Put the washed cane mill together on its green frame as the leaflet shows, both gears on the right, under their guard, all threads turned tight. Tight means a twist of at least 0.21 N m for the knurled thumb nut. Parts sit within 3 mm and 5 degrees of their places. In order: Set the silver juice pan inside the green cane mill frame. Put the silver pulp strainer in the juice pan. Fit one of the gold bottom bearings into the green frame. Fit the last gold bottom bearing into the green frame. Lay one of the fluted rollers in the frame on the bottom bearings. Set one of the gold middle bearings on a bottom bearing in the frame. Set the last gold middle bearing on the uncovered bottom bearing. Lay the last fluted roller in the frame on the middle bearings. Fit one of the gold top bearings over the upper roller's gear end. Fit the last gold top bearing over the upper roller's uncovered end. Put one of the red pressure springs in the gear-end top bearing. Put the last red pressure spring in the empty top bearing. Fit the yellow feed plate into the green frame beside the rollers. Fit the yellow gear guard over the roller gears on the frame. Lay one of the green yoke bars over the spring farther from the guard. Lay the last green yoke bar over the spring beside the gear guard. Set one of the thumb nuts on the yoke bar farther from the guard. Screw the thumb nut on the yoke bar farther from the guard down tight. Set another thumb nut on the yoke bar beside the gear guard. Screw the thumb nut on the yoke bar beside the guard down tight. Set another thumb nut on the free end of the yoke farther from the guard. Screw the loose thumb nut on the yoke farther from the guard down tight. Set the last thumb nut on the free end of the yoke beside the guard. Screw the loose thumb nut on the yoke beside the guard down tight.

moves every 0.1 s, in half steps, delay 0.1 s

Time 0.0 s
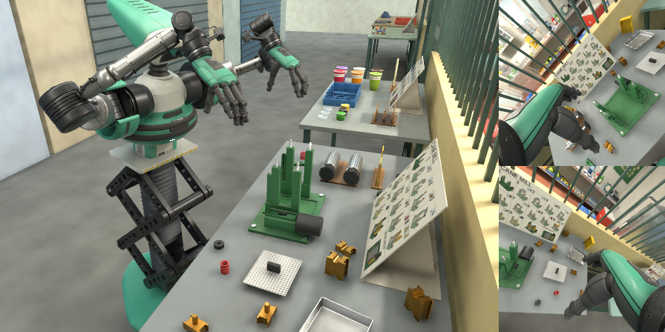C526 R483573467499600501578501438096t515488623i521606624m504606625r487607622l472604602e393566461 L527581550500600501421500562096t515512623i521394624m504394625r487393622l472396602e522570639

hold
R497492501 L497492501
R497478503e506492500 L497478501e507504485
R497460503e508480503 L497462501e509500480
R499448502499500497500e506466506 L497450501498500499500e506490477
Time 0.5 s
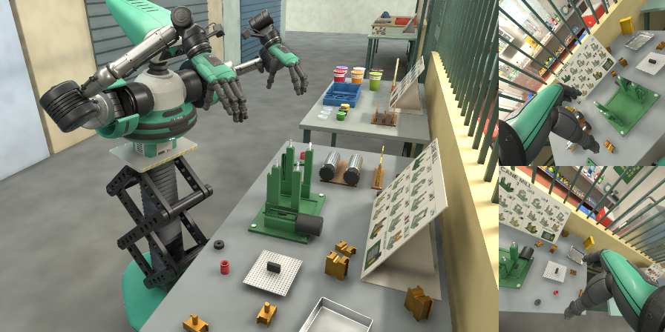C526 R483570467499600501578501438096t515488623i521606624m504606625r487607622l472604602e394566461 L526577550500600501422500562096t515512623i521394624m504394625r487393622l472396602e523571638

R497448501e508466507 L497450503e504486476
R500452500e506462506 L499452502e503480480
R502460501e502462507 L501460498e499476485
R501464498e500464506 L501464498e498476487
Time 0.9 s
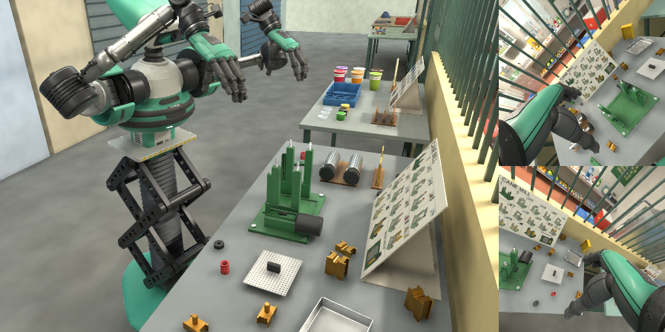C526 R483558467500600500578500438096t515488623i521606624m504606625r487607622l472604602e395556463 L526566550501600500422501562096t515512623i521394624m504394625r487393622l472396602e523566633

R501468498e501468504 L501468498e498482487
R501470498499500502500e501468504 L501468498502500501500e499484485
R503476499e499470504 L503476499e498488487
R503492499502500501500e500486500 L503492499e502506488
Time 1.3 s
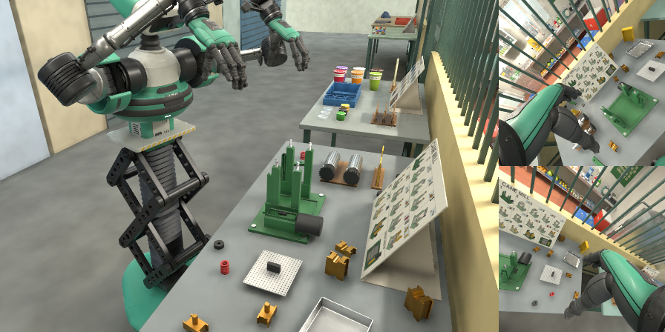C526 R483551467499600500578500438096t515488623i521606624m504606625r487607622l472604602e395549464 L526559550500600500421500562096t515512623i521394624m504394625r487393622l472396602e523562630

Re503502499 Le502512488
L501502498
hold
hold
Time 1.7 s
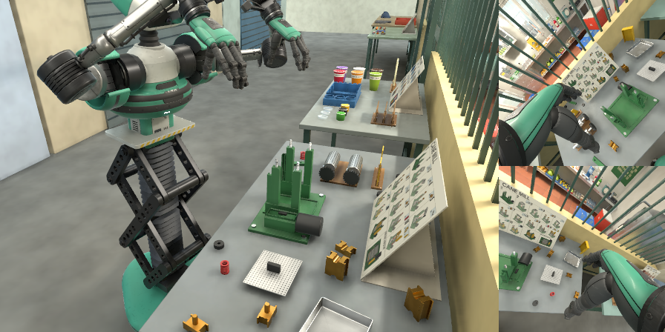C526 R484552467499600501578501438096t515488623i521606624m504606625r487607622l472604602e395550464 L527559550500600501421500562096t515512623i521394624m504394625r487393622l472396602e523564629

L506504519500498500500e496494530
L517512537e491494558
L532524561500494500500e481494589
L542532577499492502500e471502606
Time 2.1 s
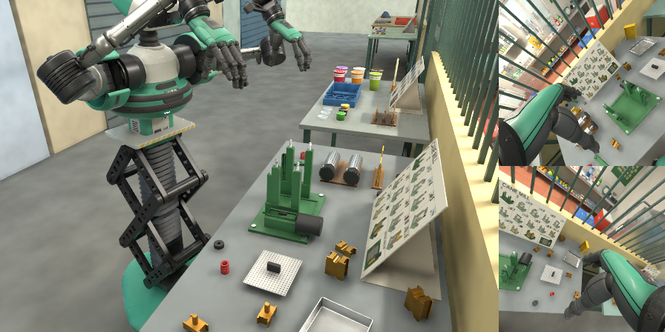C526 R483552467499600501578501438096t515488623i521606624m504606625r487607622l472604602e395550464 L529561555501600501421500561096t515512623i521394624m504394625r487393622l472396602e522563634

L545534585499492502500
L542534582500494500500
L532526563500494500500
L520516540
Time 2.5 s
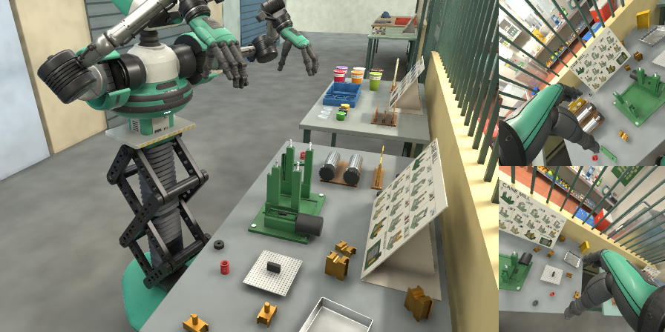C526 R483552467499600501578501438096t515488623i521606624m504606625r487607622l472604602e395550464 L538569572500600501417500556096t515512623i521394624m504394625r487393622l472396602e515565656

L511506518
L504502508
L501500503
hold
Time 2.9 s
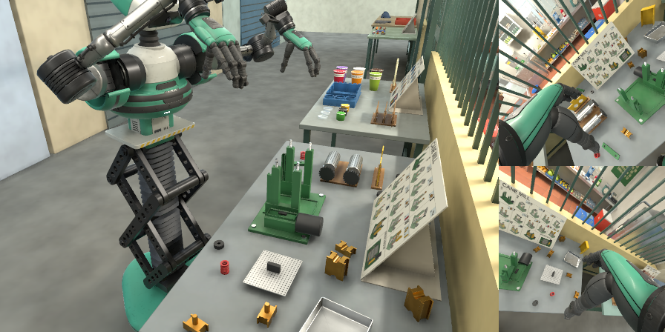C526 R483552467499600501578501438096t515488623i521606624m504606625r487607622l472604602e395550464 L540571576500600501417499556096t515512623i521394624m504394625r487393622l472396602e511565662

hold
B500498503
B502492510
B504484521
B506475532
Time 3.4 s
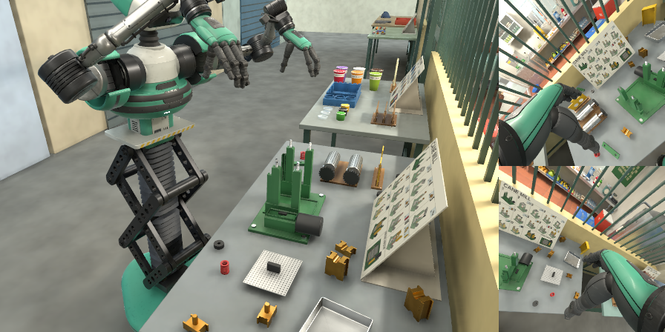C526 R484551467499600501579501439096t515488623i521606624m504606625r487607622l472604602e396549462 L540571577499600500416499554096t515512623i521394624m504394625r487393622l472396602e509565662

B508467543
B511459552
B513453561
L501500496 B514448568
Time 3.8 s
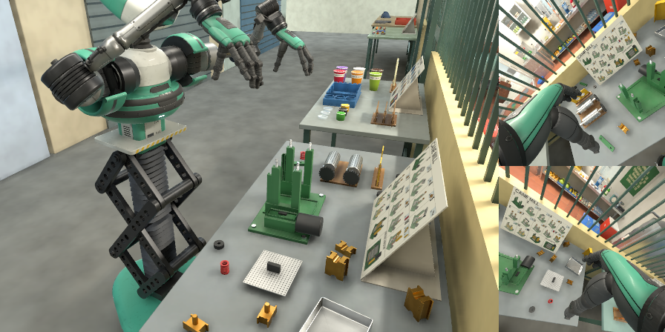C526 R492551464499600501586501449096t515488623i521606624m504606625r487607622l472604602e405549449 L533571579499600500410499544096t515512623i521394624m504394625r487393622l472396602e493565660

B516445574
B517441577
B518439580
B518439580
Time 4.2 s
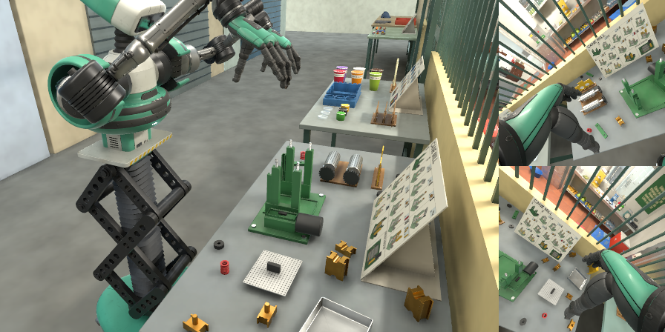C526 R509552461499600500596501471096t515488623i521606624m504606625r487607622l472604602e432549423 L521571583499600500402499521096t515512623i521394624m504394625r487393622l472396602e459565650

B518440579
B516442576
B515446572
B514450566
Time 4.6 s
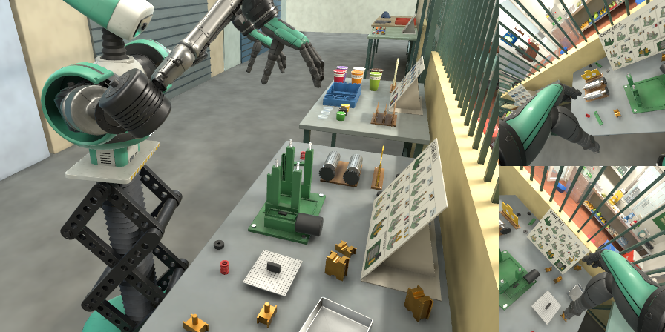C526 R526552461499600501600501494096t515488623i521606624m504606625r487607622l472604602e458549407 L509571583499600500400499498096t515512623i521394624m504394625r487393622l472396602e433565635

B512456558
B510462549
B508470539
B505478528
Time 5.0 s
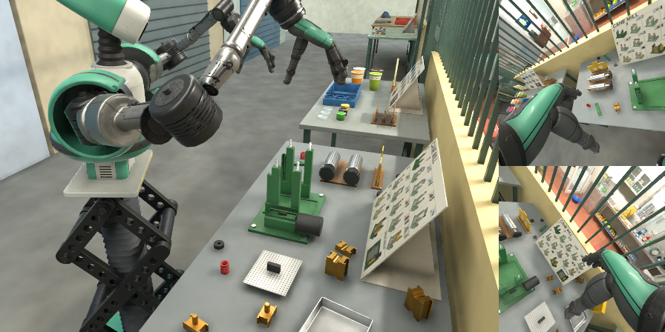C526 R536552463499600500600501509096t515488623i521606624m504606625r487607622l472604602e474549401 L502571581499600500401499483096t515512623i521394624m504394625r487393622l472396602e421565624

B503487517
hold
hold
hold
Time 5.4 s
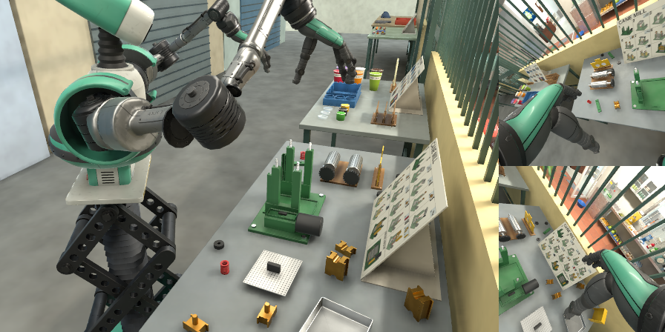C526 R540552465499600500599501515096t515488623i521606624m504606625r487607622l472604602e482549399 L499571581499600500403499477096t515512623i521394624m504394625r487393622l472396602e416565619

hold
hold
hold
R500500500
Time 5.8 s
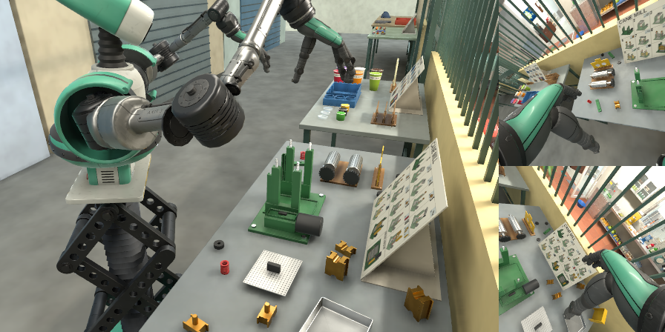C526 R540552465499600500599501515096t515488623i521606624m504606625r487607622l472604602e482549399 L499571581499600500403499477096t515512623i521394624m504394625r487393622l472396602e416565619

R499504504503502503500
R497514508508502507500
R497524508513504511500
R497530509518506515500e494508487
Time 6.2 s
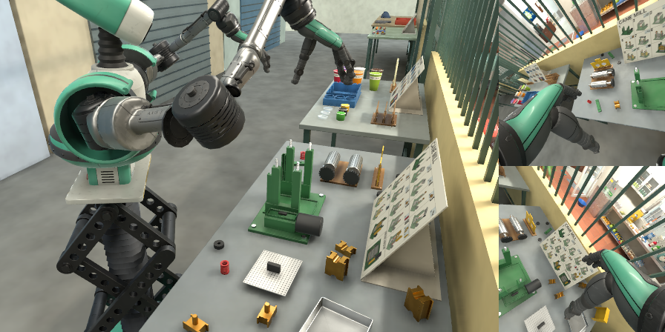C526 R539554467496600504599504514096t515488623i521606624m504606625r487607622l472604602e482551399 L499571582499600500403499477096t515512623i521394624m504394625r487393622l472396602e416565619

R493534515525508521500e494508487
R489536521530508525500e494518485
R487536532535506527500e497522489
R484528541542504527500e494522485
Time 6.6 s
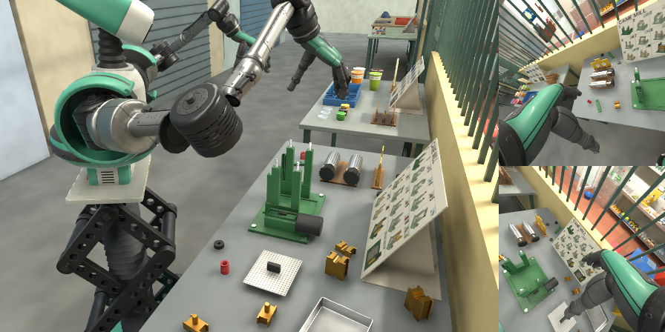C526 R538560470483596520598515510096t515488623i521606624m504606625r487607622l472604602e481553397 L499571581499600500403499477096t515512623i521394624m504394625r487393622l472396602e416565619

R480514554548502527500e494520485
R476494566553498524500e497520491
R476474572558494522500e498516493
R476454572564494522500e495516490
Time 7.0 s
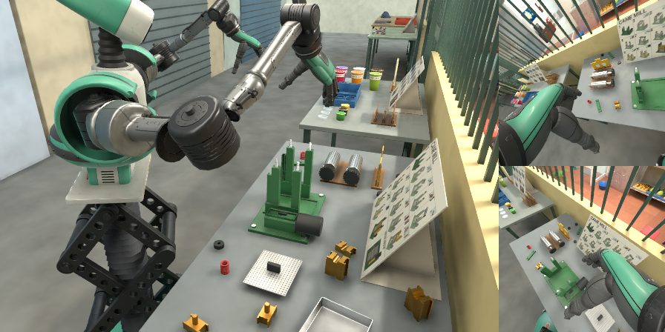C526 R533563483466579551594530517096t515488623i521606624m504606625r487607622l472604602e480558394 L499571581499600500403499477096t515512623i521394624m504394625r487393622l472396602e416565619

R480436567570496523500e496512492
R485422558573500527500e496516492
R494410544576506532500e496518492
R508402528579510535500e496522492
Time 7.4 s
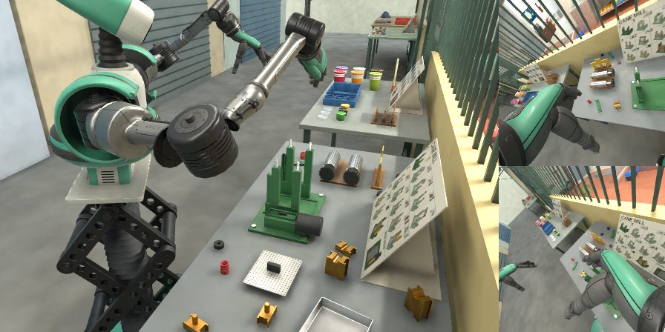C526 R528546500453533582587533537096t515488623i521606624m504606625r487607622l472604602e479561392 L499571581499600500403499477096t515512623i521394624m504394625r487393622l472396602e416565619

R525396508582516540500e493520489
R544398487582520546500e494518492
R565410465581526554500e494520492
R584426444580532558500e491520489
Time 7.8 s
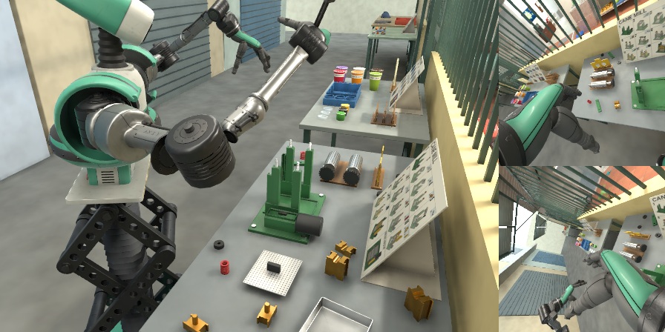C526 R535523501464468588581536546096t515488623i521606624m504606625r487607622l472604602e478565391 L499571581499600500403499477096t515512623i521394624m504394625r487393622l472396602e416565619

R599448425575536561500e492520491
R606472415568540561500e496518494
R606496411561544558500e497514497
R599520413551548557500e500512500
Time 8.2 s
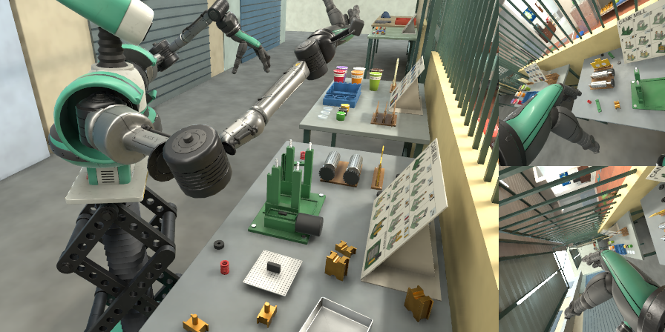C526 R558512484511421561576546546096t515488623i521606624m504606625r487607622l472604602e477569389 L499571581499600500403499477096t515512623i521394624m504394625r487393622l472396602e416565619

R584538418539550555500e501506503
R571560427530548556500e504506506
R556576432521546558500e508504509
R543598434515544564500e503506503
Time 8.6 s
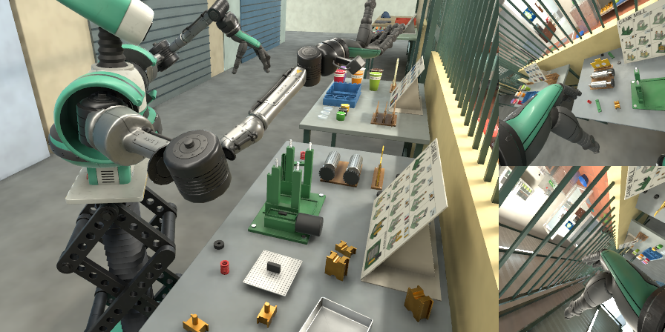C526 R577522466559424527567565535096t515488623i521606624m504606625r487607622l472604602e478570390 L499571581499600500403499477096t515512623i521394624m504394625r487393622l472396602e416565619

R533620420518542573500e501512503
R523642386530544586500e494514494
R513658346552548591500e482522484
R494660321572552587500e471530473
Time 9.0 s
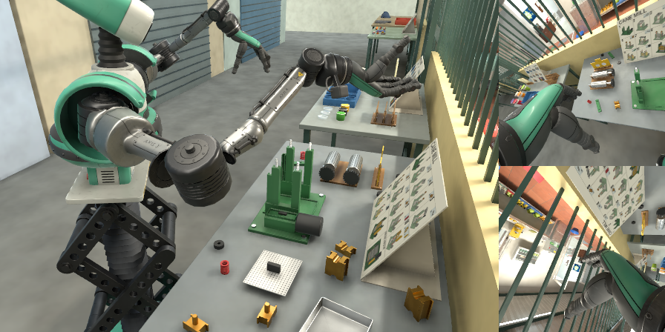C526 R585546448592460499538587530096t515488623i521606624m504606625r487607622l472604602e477572389 L499571582499600500403499477096t515512623i521394624m504394625r487393622l472396602e416565619

R472648318585556581500e464530469
R448632333585556575500e460526468
R431610359581554567500e460520470
R420586385577552559500e458512469
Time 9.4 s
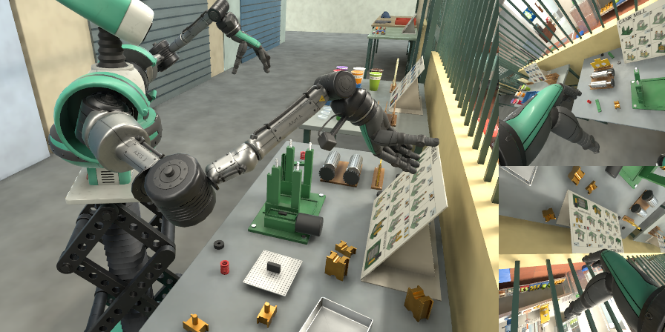C526 R577584406582539459506567574096t515488623i521606624m504606625r487607622l472604602e467579381 L499571581499600500403499477096t515512623i521394624m504394625r487393622l472396602e416565619

R415562406573548554500e461508472
R414540423568542550500e463506477
R418520435561536544500e466502480
R423506447555532537500e468500481
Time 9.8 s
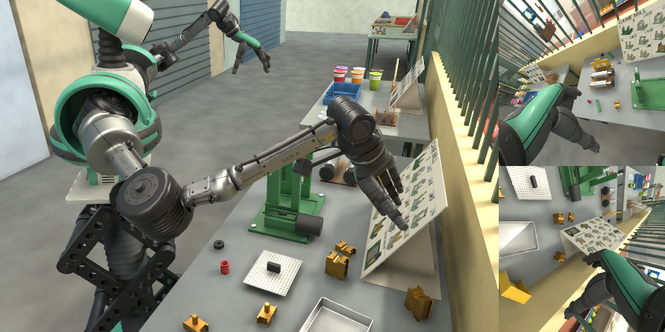C526 R558598388545584471516525596096t515488623i521606624m504606625r487607622l472604602e459580375 L499571581499600500403499477096t515512623i521394624m504394625r487393622l472396602e416565619

R430494458550526534500
R436484464545522530500
R444476471540518524500
R453474476534514520500
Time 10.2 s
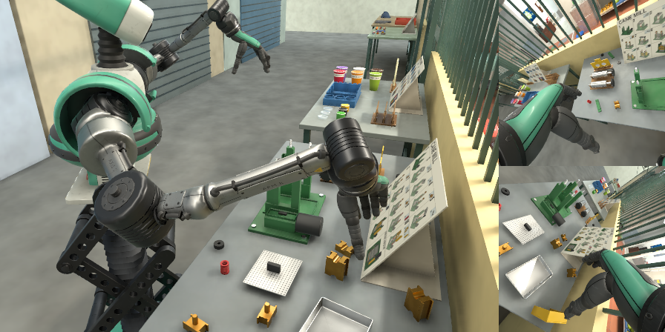C526 R543597380521598498531496595096t515488623i521606624m504606625r487607622l472604602e453579372 L499571581499600500403499477096t515512623i521394624m504394625r487393622l472396602e416565619

R461476478528512516500
R468478483523508512500e489500496
R475480487518506510500
R481486494512504508500
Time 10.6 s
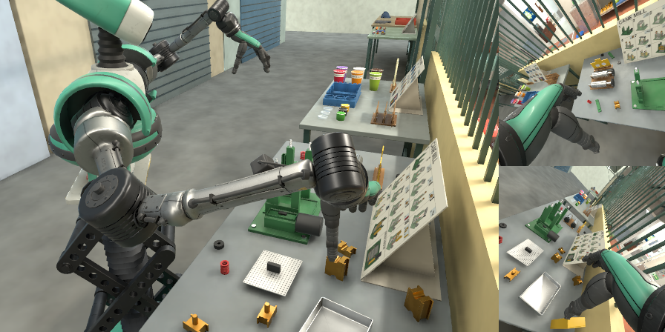C526 R534592377511598516539481590096t515488623i521606624m504606625r487607622l472604602e450578371 L499571581499600500403499477096t515512623i521394624m504394625r487393622l472396602e416565619

R489492496
R494496498502500501500
hold
hold
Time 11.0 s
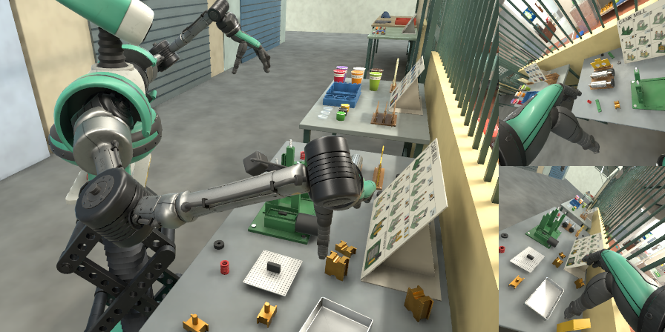C526 R532590376509598520541478589096t515488623i521606624m504606625r487607622l472604602e449578370 L499571581499600500403499477096t515512623i521394624m504394625r487393622l472396602e416565619

R500520500t500501501i500499501m500498500r500498500l500499501
R500546500t500507501i500493501m500493500r500493500l500495503
R500574500t500511501i500488501m500488500r500488500l500492504
R500594500t500514501i500486501m500488500r500488500l500492504
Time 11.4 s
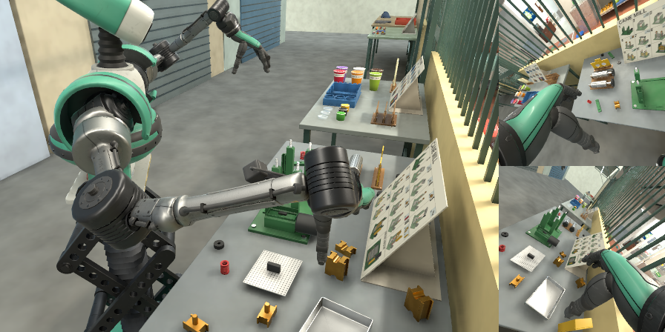C526 R532595376509598520541478589096t515490624i521603625m504604625r488604622l472603603e448578370 L499571581499600500403499477096t515512623i521394624m504394625r487393622l472396602e416565619

R500608500t500513500i500488500m500488500r500488500l501492504
R500612500t500512500i500489500m500488500r500488500l501493503
R500612500502502501500t500513500i500489500m500488500r500488500l501490502
R500612500t500513500i500489500m500488500r500488500l500488501
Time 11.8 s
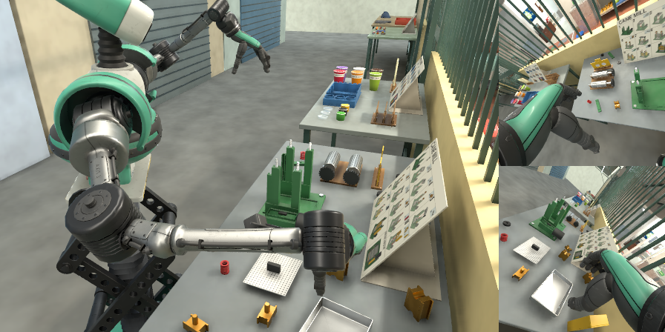C526 R532620376509598520541478589062t515508624i521585626m504586625r488586622l473590609e444588370 L499571581499600500403499477096t515512623i521394624m504394625r487393622l472396602e416565619

R500612500t500511500i500488500m500488500r500488500l500489500e504538514
R501612503t500509500i500488500m500488500r500488500l499490500
R501606503t500509500i500494500m500489500r500489500l500489500
R499598502t500508500i500494500m500495500r500495500l500490500
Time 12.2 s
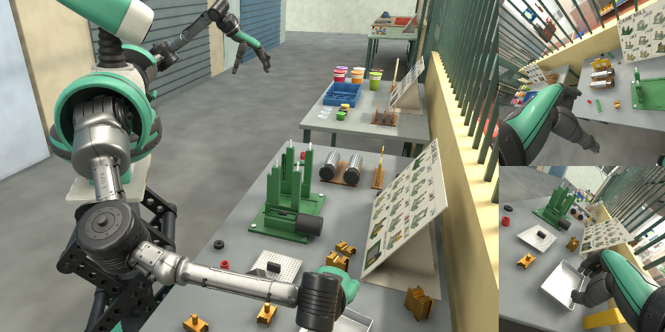C526 R532641376508597521542477588036t515521624i521572626m504573625r488573622l473578609e445594373 L499571581499600500403499477096t515512623i521394624m504394625r487393622l472396602e416565619

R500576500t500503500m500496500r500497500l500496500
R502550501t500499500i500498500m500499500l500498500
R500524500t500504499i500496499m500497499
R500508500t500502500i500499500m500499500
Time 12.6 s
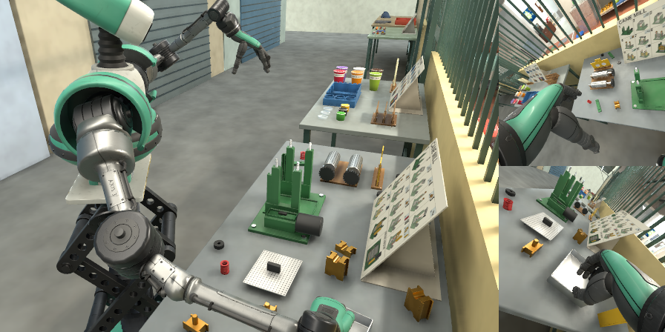C526 R532659376508597521542477588025t515526624i521566626m504566625r488566622l472569609e449601378 L499571581499600500403499477096t515512623i521394624m504394625r487393622l472396602e416565619

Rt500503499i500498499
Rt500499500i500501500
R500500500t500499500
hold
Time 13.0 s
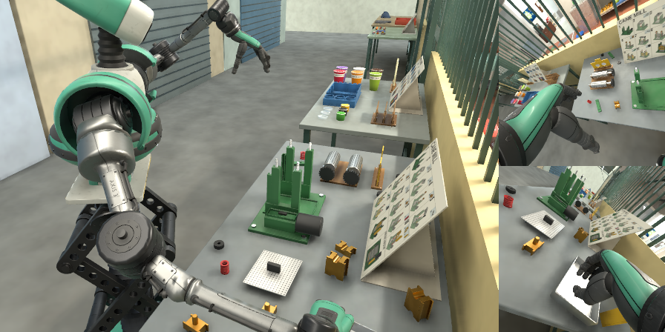C526 R532659376509597521542478588021t515529624i521564625m504565625r488566622l473568609e449602378 L499571581499600500403499477096t515512623i521394624m504394625r487393622l472396602e416565619

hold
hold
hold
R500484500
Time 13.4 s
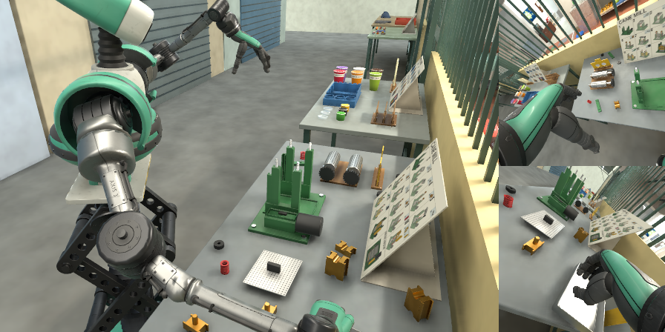C526 R532659376509597521542478588022t515528624i521565625m504565625r488566622l473568609e449602378 L499571581499600500403499477096t515512623i521394624m504394625r487393622l472396602e416565619

R500470500
R500464500
R498468499
R498482499
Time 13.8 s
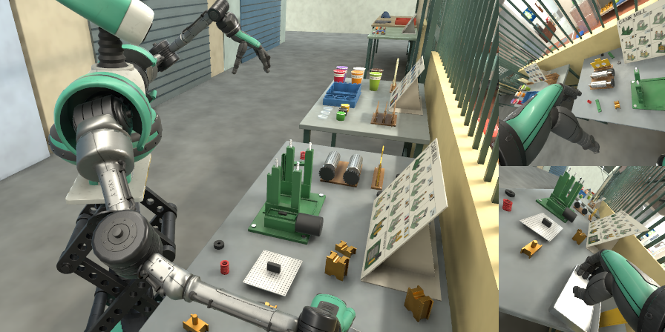C526 R532654376509597521542478588022t515528624i521565625m504565625r488566622l473568609e447600377 L499571581499600500403499477096t515512623i521394624m504394625r487393622l472396602e416565619

R500492500
hold
hold
R500498500
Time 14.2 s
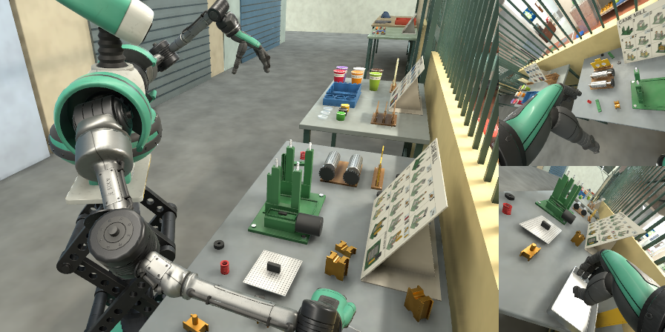C526 R532652377509597521542478588022t515528624i521565625m504565625r488566622l473568609e447599376 L499571581499600500403499477096t515512623i521394624m504394625r487393622l472396602e416565619

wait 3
B499499504
B498498514
B496496528
B493494542
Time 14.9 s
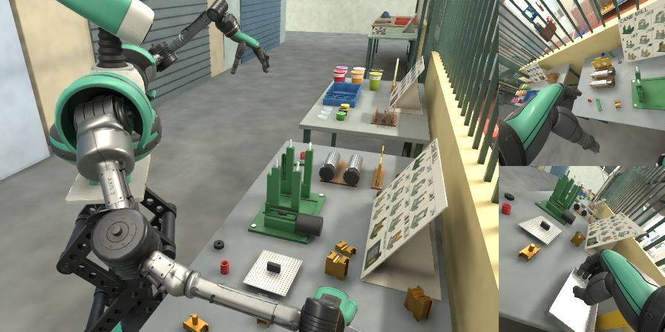C526 R535652380508597521539478589022t515528624i521565625m504565625r488566622l473568609e451599377 L496571583499600500403499475096t515512623i521394624m504394625r487393622l472396602e410565618

B490492554
B489490564
B489489570
B488489573
